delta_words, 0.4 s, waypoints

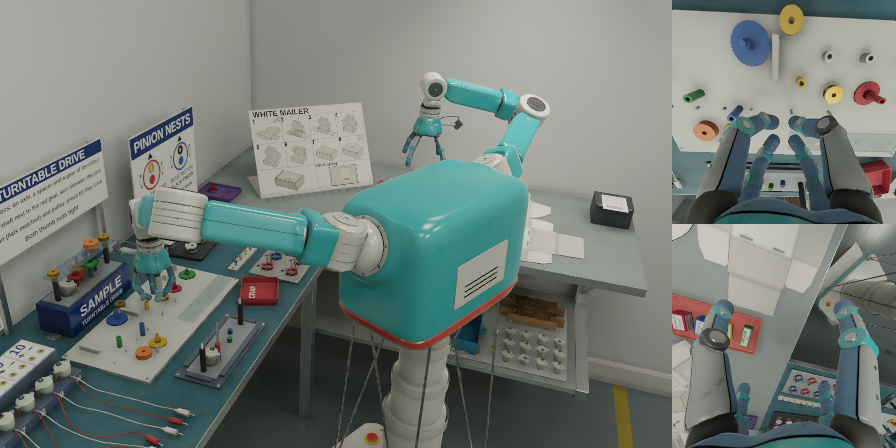R 292 682 1756, -2 100 0, -71 -1 -70, 126, tips 0 -73 123, 72 0 123, 0 72 123, -72 0 123. L -387 856 1246, 0 100 0, -49 0 87, 18, tips 0 16 123, 16 0 123, 0 -16 123, -16 0 123. Base. Camera 925, 2 46 89, 100 -5 0

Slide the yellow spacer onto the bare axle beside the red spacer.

R right 0 L left 36 down 18 away 33 tipaway 0 open 1t500500500i500500500m500500500r500500500 B500500500
